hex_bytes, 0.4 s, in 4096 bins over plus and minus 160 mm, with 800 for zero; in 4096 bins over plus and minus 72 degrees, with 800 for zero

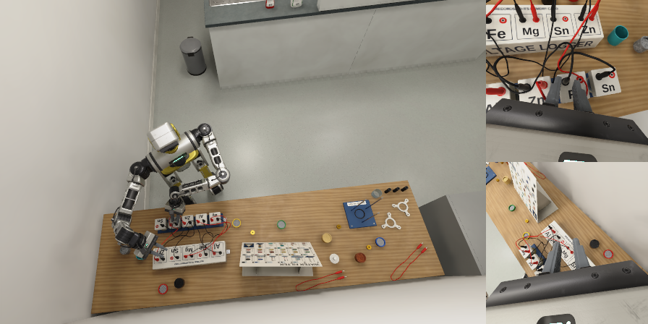R -450 1281 123, 57 78 -26, -41 0 -91, 23. L -493 1552 332, -15 79 -59, -97 0 25, 23. Base. Camera 2467, -5 91 42, 100 5 0

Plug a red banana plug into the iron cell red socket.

800800800800800800CAB9907383A88257F37D9CB6800800800
